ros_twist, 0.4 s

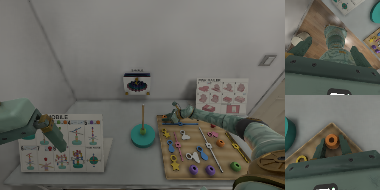R 541 -445 25, 64 40 -66, 53 -85 0, 36. L 326 124 398, 0 0 -100, 0 -100 0, 110. Base. Head -27 34. Camera 137 -41 615, 73 -38 -57, -46 -89 0

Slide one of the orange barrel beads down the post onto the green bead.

right_twist: {linear: {x: 0.001, y: 0.001, z: 0.015}, angular: {x: 0.00, y: 0.00, z: 0.00}}
right_gripper: {position: 0.000}
left_twist: {linear: {x: 0.000, y: 0.000, z: 0.000}, angular: {x: 0.00, y: 0.00, z: 0.00}}
left_gripper: {position: 0.110}
cmd_vel: {linear: {x: 0.000, y: 0.000}, angular: {z: 0.000}}
head: {pan: 0.00, tilt: 0.00}
